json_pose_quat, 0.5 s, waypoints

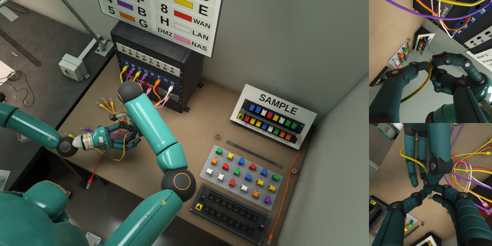R 509 -68 174, 0 -1 -100, 69 73 -1, 8, tips 0 -14 145, 12 11 145, -12 11 146. L 489 -60 168, 69 -73 -4, 39 33 86, 12, tips 0 8 145, 12 -11 143, -12 -33 147. Base. Camera 162 -394 1171, 40 17 -90, 46 -89 3
{"right": {"position": [0.509, -0.068, 0.174], "rotation": [0.001, -0.371, -0.929, 0.004], "gripper": 0.008, "thumb": [0.000, -0.014, 0.145], "index": [0.012, 0.011, 0.145], "middle": [-0.012, 0.011, 0.146]}, "left": {"position": [0.489, -0.060, 0.168], "rotation": [0.690, 0.574, 0.433, 0.077], "gripper": 0.012, "thumb": [0.000, 0.008, 0.145], "index": [0.012, -0.011, 0.143], "middle": [-0.012, -0.033, 0.147]}, "base": [0.000, 0.000, 0.000]}

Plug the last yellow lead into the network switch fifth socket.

{"right": {"position": [0.509, -0.067, 0.174], "gripper": 0.000, "thumb": [0.000, -0.005, 0.141], "index": [0.012, 0.006, 0.143], "middle": [-0.012, 0.007, 0.144]}, "left": {"position": [0.489, -0.063, 0.168], "rotation": [0.691, 0.574, 0.433, 0.076], "gripper": 0.000, "thumb": [0.000, -0.008, 0.138], "index": [0.012, 0.010, 0.131]}}
